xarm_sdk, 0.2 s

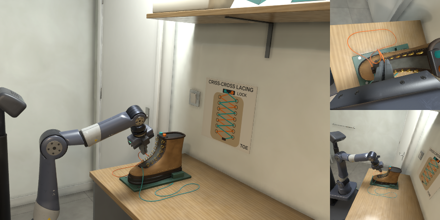R 510 4 147, 41 32 -85, 90 1 44, 4. Base. Camera -205 -1167 642, 56 80 -21, 83 -56 6
arm.set_servo_cartesian([509.7, 3.7, 147.0, 153.0, -16.6, 99.2])
arm.set_gripper_position(28)
base.move(0.0, 0.0, 0.0)

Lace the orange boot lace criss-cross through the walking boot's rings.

arm.set_servo_cartesian([514.4, -0.1, 132.4, 152.3, -15.3, 103.5])
arm.set_gripper_position(0)
base.move(0.0, -0.2, 0.0)
